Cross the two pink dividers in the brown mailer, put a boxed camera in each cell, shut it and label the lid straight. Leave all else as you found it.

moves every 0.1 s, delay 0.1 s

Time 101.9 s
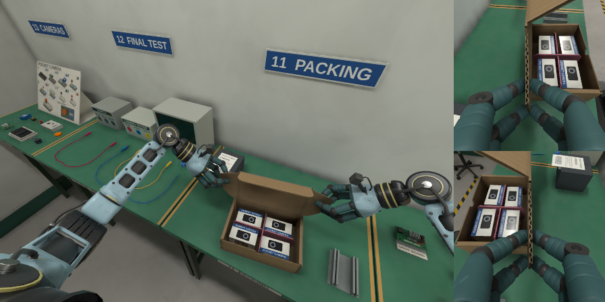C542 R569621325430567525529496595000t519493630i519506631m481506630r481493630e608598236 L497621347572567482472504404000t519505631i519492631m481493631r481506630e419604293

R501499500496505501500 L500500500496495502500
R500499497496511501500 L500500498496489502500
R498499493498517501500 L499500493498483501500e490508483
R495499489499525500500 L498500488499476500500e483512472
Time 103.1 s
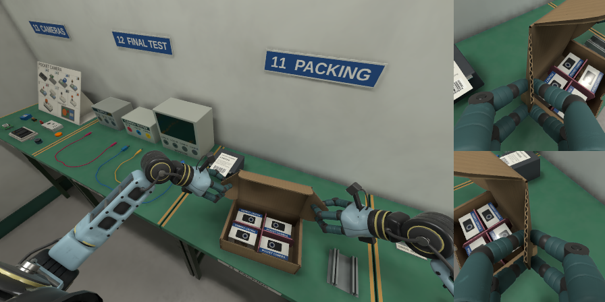C542 R564621319454566560585512552000t519493630i519506630m481507630r481494630e610601215 L499621339571566524541488409000t519506631i519493630m481493631r481506630e410611273

R483500496497522513500 L510501488490477490500e513516472
R483500497499522513500 L511502488491477490500e516518468
R483501497501523512500 L512502488493476490500e520518465
R483501497503523510500 L512502488496476490500i500521488m500525486e522517461
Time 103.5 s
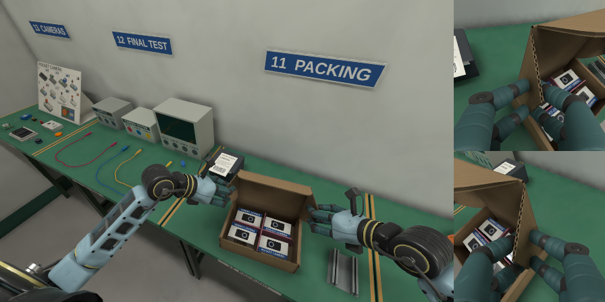C542 R559621318461561569592525529000t519492631i519506630m481506630r481493631e605606210 L502621335570562536560475424000t519507632i519494630m481494630r481507631e415616264

R483502498505523509500 L512503489499476490500e524516457
R484503497507520506500 L510504489503479490500
R487504495510516503500i500479487m500480488r500524485 L507505489507484491500
R487507491515510500500e449519463 L503508487512490491500
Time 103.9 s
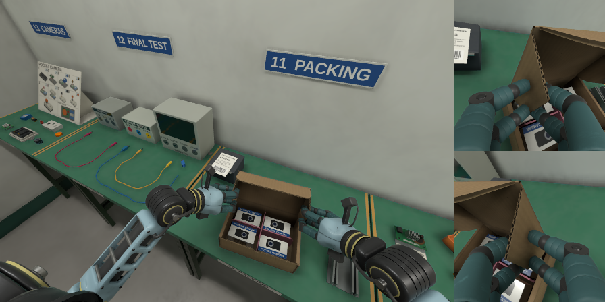C542 R555622317475554580595531509000t519491631i519505629m481506629r481492631e594614204 L505622332565554553574470440000t519508632i519494630m481494630r481508631e421620250

R490510488520505497500i500480488m500480489e430517451 L500511485517495492500m500523487r500475485
R492513486521502495500e434509449 L498513484520498492500i500520490e491487451
R495514486521500494500e455498456 L497514484521501493500e490485458
R496515487521499493500e480491466 L497515486520503493500e488485469
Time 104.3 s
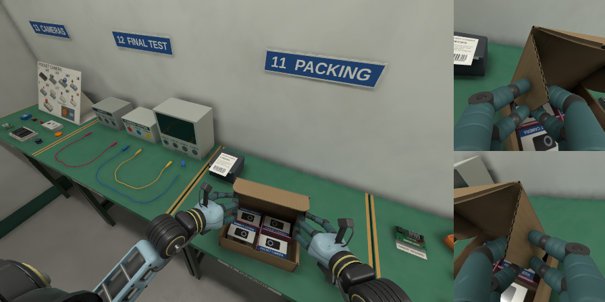C542 R553625314481537591596524510000t519491631i519505629m481506629r481492631e575618189 L505625329566537566575476438000t519507632i519494630m481494630r481508631e420617235

R497516488520497493500e497488474 L497515487520504494500e482485483
R498516489518496494500e508489483 L497515489519504495500e478487496
R499514491516495494500e515491491 L497513492517504496500e476489506
R499512494512496495500e517493497 L497510494512504497500e479492511
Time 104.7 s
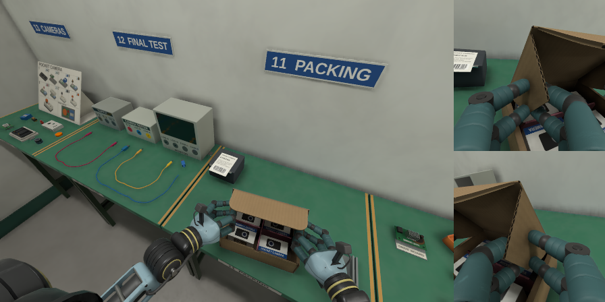C542 R553629310480519596597514517000t519491631i519505629m481506629r481492631e575614182 L503630325569519570572486432000t519507632i519494630m481494630r481508631e415613230

R500509496508497497500e516495500 L498507496508504498500t500481489i500520489r500474484e484495512
Rt500517490i500481489m500480490 L499503498505503499500e489497509
R500504499502498499500
L501500499
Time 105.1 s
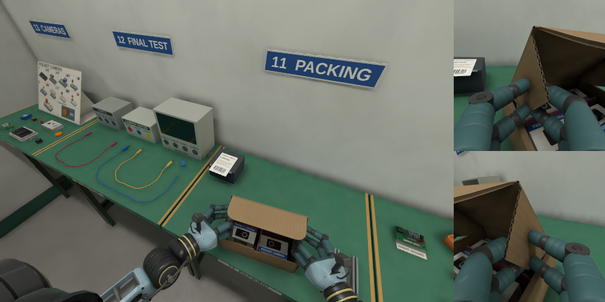C542 R553631309479513597598509520000t519491631i519505629m481506629r481492631e578613181 L503631324571513569570491429000t519507632i519494630m481494630r481508631e411612232

R499502500
hold
Ri500482491m500481491r500525485
Rt500509496i500490496m500490496r500513493 Li500519490m500522488r500474483
Rt500499500i500499500m500499500r500499500
Rt500498500i500502500m500502500r500498500
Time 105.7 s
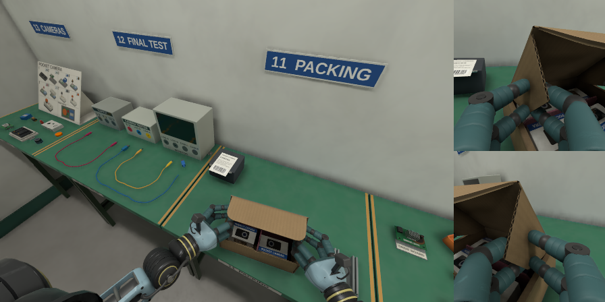C542 R553631309479513597598509520000t519490631i519506629m481506629r481491632e578613181 L503631324571513569570491429000t519507632i519494630m481494630r481508631e411612232

Rt500496500i500504500m500504500r500497500
Rt500491499i500512500m500512501r500489499
Rt500478499i500527500m500528501r500475498
Rt500478500i500531500m500536500r500475499
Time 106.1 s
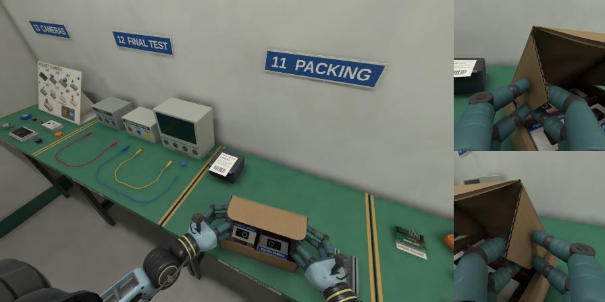C542 R552631309478512597597509521024t519478631i519518630m481518630r481479631e579613182 L503631324571513569570491429000t519508632i519494630m481494630r481508631e411612232

Ri500520501m500525500r500483500 Li500518491
Ri500509501m500508500r500493500
Ri500502501m500498501
R500500500
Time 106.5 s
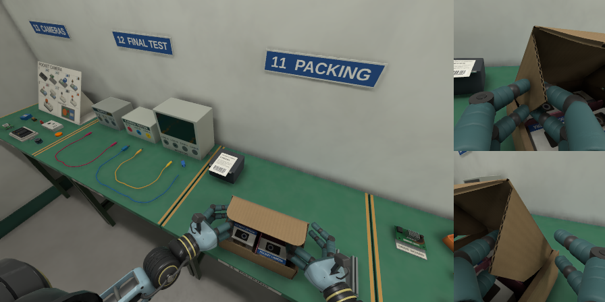C542 R552631309478512597597509521058t519463631i519537631m481539631r481464631e579613182 L503631324572513568570491429000t519508632i519494630m481494630r481507631e411612233

hold
R499499495
R496497487
R493495476 Lt500480488i500517491
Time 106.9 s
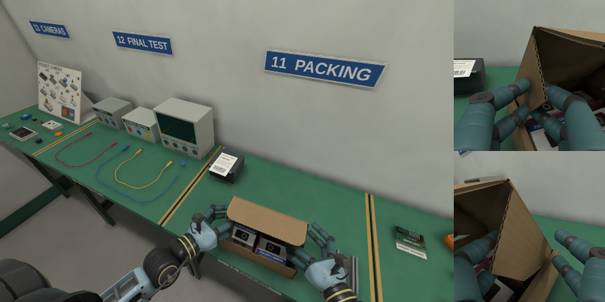C542 R552631308478513597597509521058t519463631i519537631m481537631r481463631e578612181 L503631324572513568569491429000t519508632i519494630m481494630r481507631e411612233

R490492465
R500490460
R518486463
R532481484499498499500
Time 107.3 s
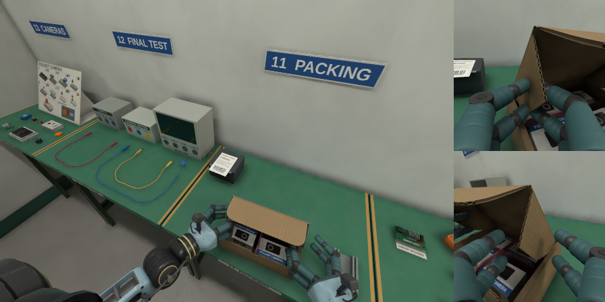C542 R552628296478513597597509521058t519463631i519537631m481537631r481463631e580604170 L503631324572513568569491429000t519508632i519494630m481494630r481507631e411612233

R537476517497494496500e546488516
R534471546494490493500
R529468565493487490500
R521460565491483488500 Lm500522489r500474483
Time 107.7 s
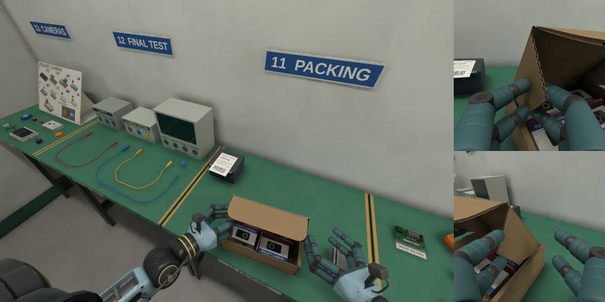C542 R563620306470519593595504530058t519463631i519537631m481537631r481463631e596602181 L503631325572513569570491429000t519507631i519494630m481494630r481507631e411612233

R512451554489480485500
R498445532487476482500
R480444507487474480500 Li500521490m500519490r500472481
R461453490487471479500
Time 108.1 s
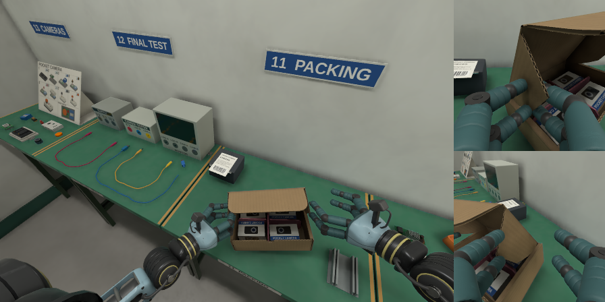C542 R563605319453539579584493553058t519463631i519537631m481537631r481460631e616592204 L502630325571512570571489430000t520505630i519490630m481497630r481511632e412612231

R444465485487470479500r500503500 Lm500515492r500468480
R431480488486469479500r500501500
R423491495485469479500
R422498499486470479500
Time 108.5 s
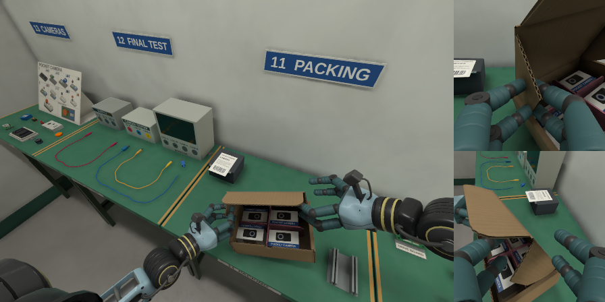C542 R543597315442562553559487580058t518464631i519537631m481537631r481463631e615592228 L503631325572512569570489429000t519504630i519490630m481497630r481511632e411612233

R428504500487472481500t500499500
R443510499491478485500t500499500
R465517499494487491500
R483518498
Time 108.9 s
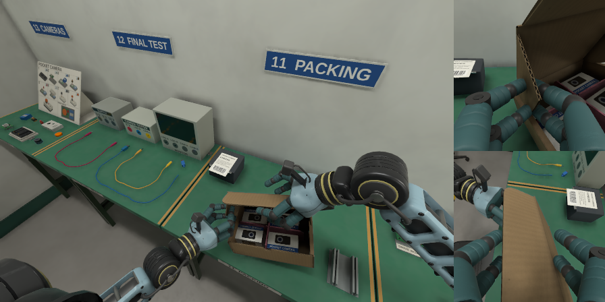C542 R524600314444578530534489593059t518462631i519537631m481539631r481463631e605592251 L503631324572512568570489429000t519504630i519490630m481497630r481510631e411612232

R495513498499498499500m500497500
hold
Rt500501500m500496500
Rm500495500
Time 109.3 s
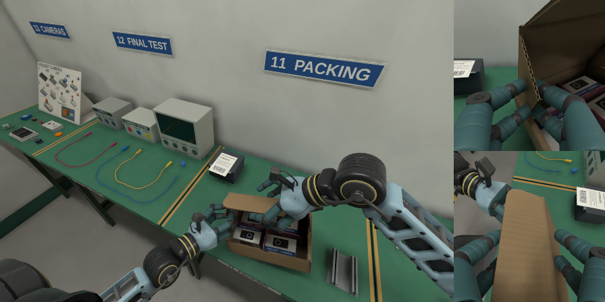C542 R523603314445578528532488594059t518462631i519537631m481540631r481463631e604593252 L503631324572512568569490429000t519504630i519491630m481496630r481509631e410612233

hold
Rm500494500
R497504503 L499502500
R493507507500499500500m500494500r500500501e492506504
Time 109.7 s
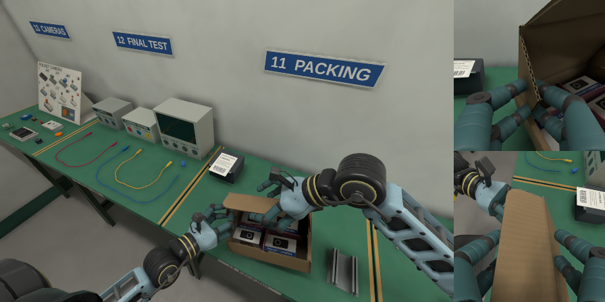C542 R523604314445578528532488594059t518462631i519537631m481539631r481463631e604593252 L503631324572512568569490429000t519504630i519491630m481496630r481509631e411612233

R491512509m500493500
R491516510 Lt499484491i501523489m501517491r501470480
R493516509500499501500i500498500m500495500r500502500
R495513507t500506500i500493499m500490500r500508499
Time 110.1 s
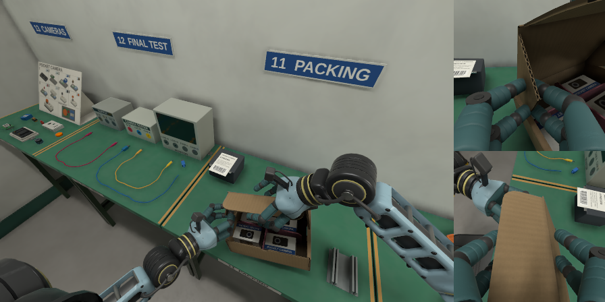C542 R521606316446579529531487594061t518460631i519537631m481541630r481461631e602594253 L503631325572512569570490429000t519504630i519490631m481495630r481509631e411612233

Rt500512499i500485498m500482499r500516498
Rt501518498i500479496m500473497r500524496
Rt501516498i500484497m500475497r500519497
Rt501511499i500497500m500480499r500507500
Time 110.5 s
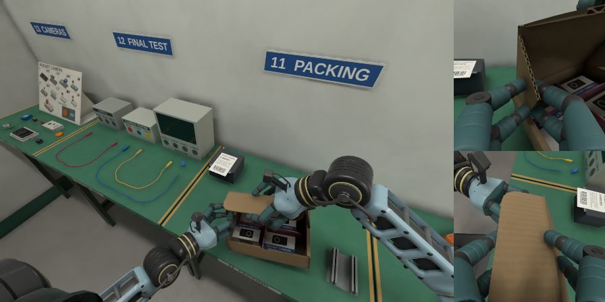C542 R521607317446579530530485594044t518463631i519524629m481542630r481476629e601594253 L502631325572512569570490429000t519504630i519490631m481495631r481508631e411612234

Rt501507500i500502501m500485500r500497502
Rt500504500i500506501m500489500r500492502
R498506504t500503500i500508501m500490500r500493501 L501502499
R501504502498500502500t500503500i500509501m500492500r500495500 L502501499
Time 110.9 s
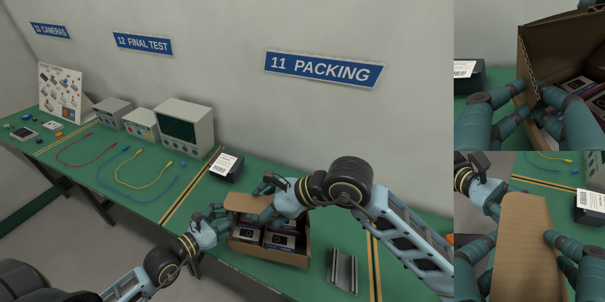C542 R521607317446579529530485594049t518462631i519527630m481543630r481468630e602594253 L503631325571512569570490429000t519504630i519490631m481495631r481508631e411612233

R504502500500500503500t501503500i500507501m500493501r500497501 L503501498
R506501498501500504500t501502501m500494501r500498501 L504501498
R509500496502500505500t501502500i500503500r500498500 L506500497
R512500494502500506500t500504500i500499500m500492500r500502500 L507500496
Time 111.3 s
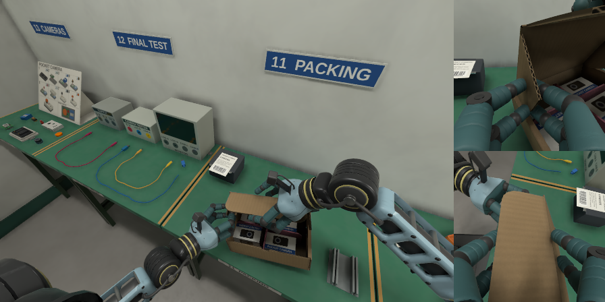C542 R523607315444577530530485594057t519461631i519534631m481542631r481464631e604595249 L504630324572513569570490429000t519505631i519491631m481495631r481508631e412612232

R513501494502501507500t500507499i500494499m500488499r500509499 L508501496
R514503494503501508500t500508499i500491499m500485499r500512499 L509501496i501524488m501519491r501471480
R514504495503501508500t500506499i500495499m500488499r500505499 L509502496
R513505495503500507500t500503500i500501500m500491500r500498500 L509502496i501522489m501519491r501471480
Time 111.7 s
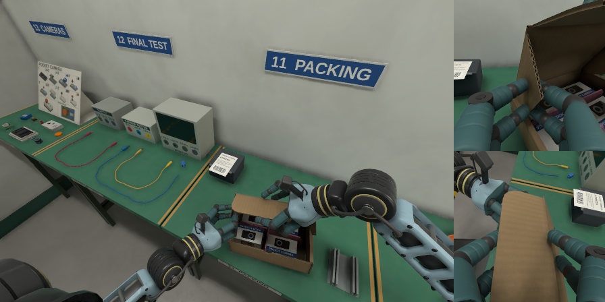C542 R528608313438571533532485594047t518464631i519527630m481540631r481472630e608596241 L506630323572513569570491429000t519506631i519493631m481494630r481508630e415613230

R513506496502500507500t500502500i500505501m500493500r500494501 L508502496i501521489m501519491r501471480
R512506497502500507500t500501500i500506501m500496500r500494501 L507502497e508502496
R510506497501500506500m500498500 L506502497i501519489m501519491r501472480e508502496
R509505498501500505500t500501500i500504500r500497500 L506502497e506502498
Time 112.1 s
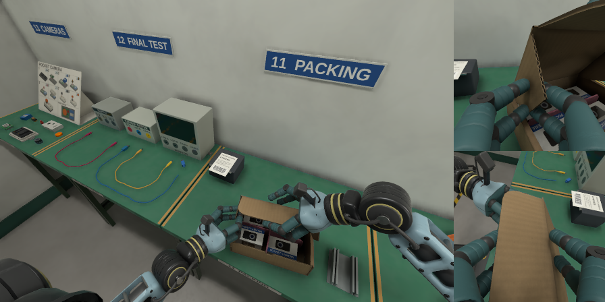C542 R531610312433566534533485593054t518462631i519532631m481539631r481466631e610596234 L509631323572513569570491429000t518508632i519494630m481493631r481507630e419614228

R506504498501500504500t500501500
R505503499501500503500t500501500m500499500 L503501498i501518490m501520491r501473481
Ri500502500r500499500
Ri500499500m500498500r501501500
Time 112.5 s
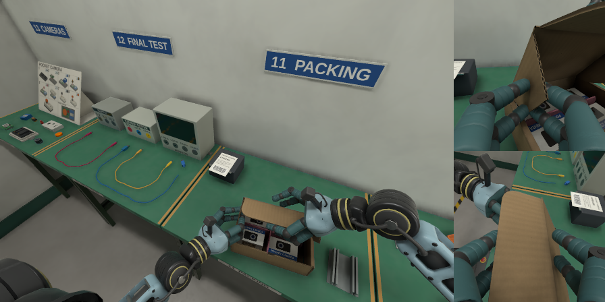C542 R533610312431563535533485593058t518461631i519535631m481539631r481464631e612597231 L510631322571513569570492429000t518508632i519494630m481493631r481507630e421615227

Rt500504500i500497500m500496500r501505500
Rt500505500i500495500m500494500r501507500
Rr501506500
Ri500499500m501496500r501501500
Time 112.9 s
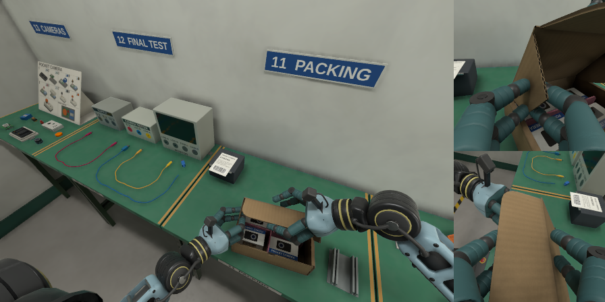C542 R533610312431563535533485593053t518462631i519531631m481539631r481468631e612597231 L510631322571513569570492429000t518508632i519494630m481493631r481507630e421615227

Rt500502500m500498500 L500501499500500499500
Rt500499500i500501500m500499500r500498500 Lt500479488i501518490m501520491r501473481
R500497499t500497500i500504500m500502500r500497500 L500501499500500500500
R499492497t500496500i500506500m500504500r500495500 L500501499501499501500
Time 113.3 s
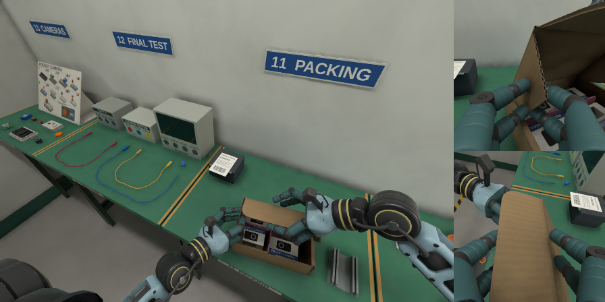C542 R533610312431563535533485593056t518460631i519532631m481540631r481466631e612596231 L510631322571514569570492429000t519508632i519494630m481493631r481507630e422615226

R498485495t500495500i500511500m500506500r500490500
R497479492t500495500m500503500r500491500
R497476490m500501500r500494500 L500501499
R496474490t500501500
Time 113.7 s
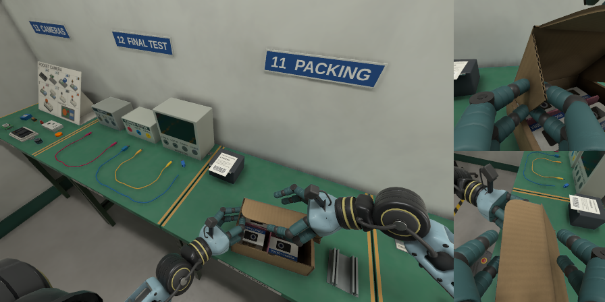C542 R533605309431563535533485593071t518455631i519542631m481544631r481458631e613595231 L510631322570514570571494430000t519507632i519494630m481493631r481507630e423615225

R496475493499500498500
R497477498497500495500
R499481506494500491500t500501500
R500485514491499487500 L500501500
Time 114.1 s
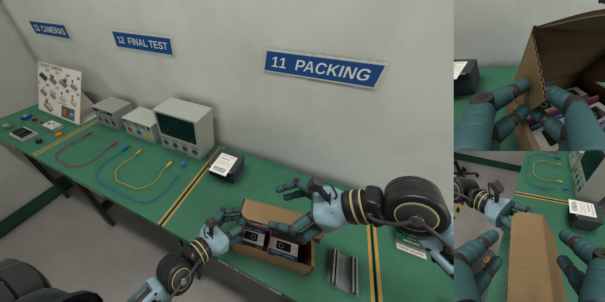C542 R532597308434567533533486594070t518456631i519543631m481544631r481457631e613592237 L510631322570514570571494430000t519507632i519494630m481493631r481507630e423615225

R501492517491499486500
R501500516493499489500
R501504511496500493500
R501504505498500496500
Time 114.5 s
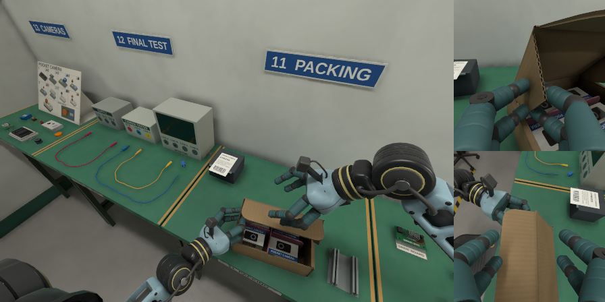C542 R533596313442578526530491595070t518457631i519543631m481544631r481457631e609588248 L510631322570514570571494430000t519507632i519494630m481493631r481507630e423615225

hold
hold
hold
R499505498t500505500i500494500m500496500r500506500
R498510496501501500500
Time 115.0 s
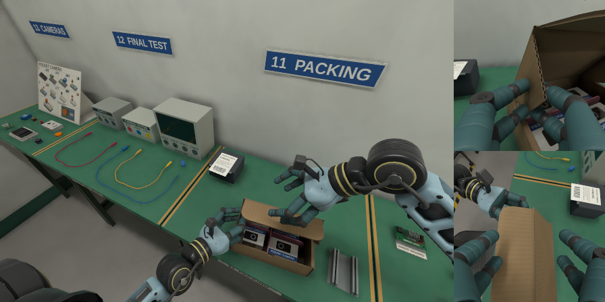C542 R533597314444579525530491595070t518457631i519543631m481544631r481457631e609588249 L510631322570514570571494430000t519507632i519494630m481493631r481507630e423615225

R497515495t500505500m500496500
R496517494m500496500
R497519495501501500500t500504500i500493500m500493500r500507500
R498519496t500501500i500499500m500498500r500501500
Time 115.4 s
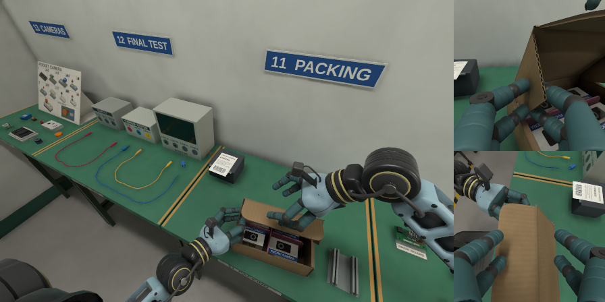C542 R532602313444579527531490595059t518462631i519537631m481539631r481463631e609590246 L510631322570514570571494430000t519507632i519494630m481493631r481507630e423615225

R499518496501501500500i500501500r500499500
R499515497
R499510497501500500500 L500500499
R499505499r500498500
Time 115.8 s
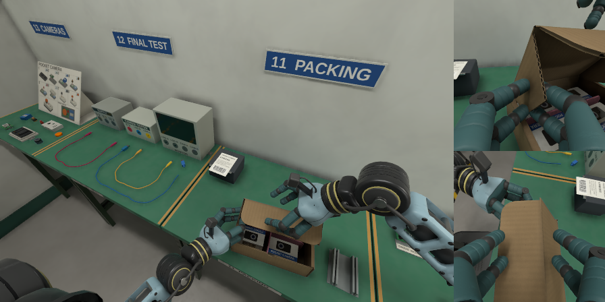C542 R532607312444578528532489594057t518463631i519536631m481537631r481464631e610592243 L510631322570514570571494430000t519507632i519494630m481493631r481507630e423615225

R499502499
Rr500498501
hold
hold
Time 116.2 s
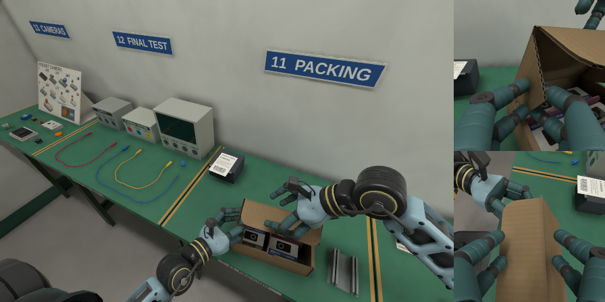C542 R532608312444578528532489594057t518463631i519537631m481537631r481463631e610592243 L510631322570514570571494430000t519507632i519494630m481493631r481507630e423615225

Lt500489494i500509496m500510496r500485492
Lt500501500i500501500m500501500r500501500
Lt500502500i500498500m500498500r500502500
Lt500503500i500496500m500496500r500503500
Lt500510499i500489500m500489500r500509499
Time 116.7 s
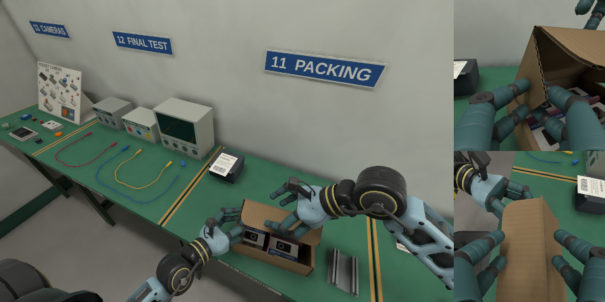C542 R532608312444578528532489594057t518463631i519537631m481537631r481462632e610592243 L510631322570514570571494430002t519510632i519492631m481492631r481510631e422615225

Rr500500499 Lt500521499i500477500m500477500r500520500
Rr500501499 Lt500515499i500483500m500476499r500515500
Li500490500m500488500
Lt500501500m500498500r500503500
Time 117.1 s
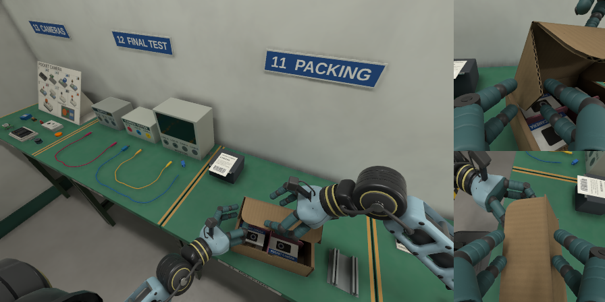C542 R532608312444578528532489594057t518463631i519537631m481537631r481463631e610592243 L510631322570514570571493430038t519528631i519474631m481470631r481526631e422615225

Lm500503500
Lm500503500
hold
Rm500499499
hold
L498500496
Rm500499500r500499501 L496499491
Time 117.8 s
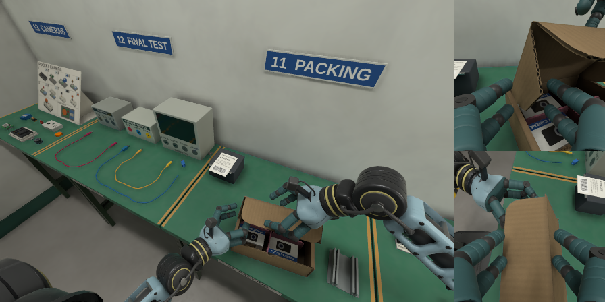C542 R532608312444578528532489594057t518463631i519537631m481538631r481463631e610592243 L510631322570514570571493430039t519528631i519473631m481472631r481527631e422615225

L493499483
L489499476
L487499471
L484499468501501501500
